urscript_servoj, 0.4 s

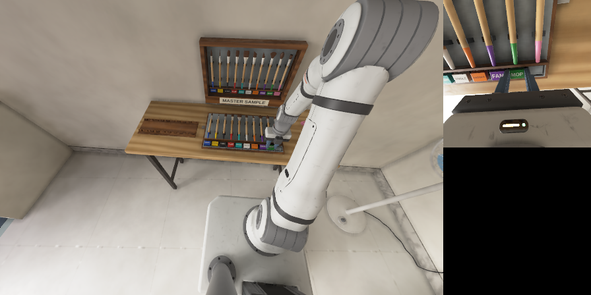R joints 10 24 130 1 27 -11, 447 -69 20, 0 1 -100, 0 -100 -1, 31. Torso joints 448. Base. Camera -6 156 655, 55 4 -83, 8 -100 0
servoj([0.1813, 0.4115, 2.2676, 0.0142, 0.4658, -0.1897])
rq_move(184)
set_torso([0.448])
set_base([0.000, 0.000, 0.0000])

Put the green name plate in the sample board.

servoj([0.1787, 0.4120, 2.2676, 0.0127, 0.4654, -0.1860])
rq_move(149)
set_base([0.000, 0.000, 0.0001])
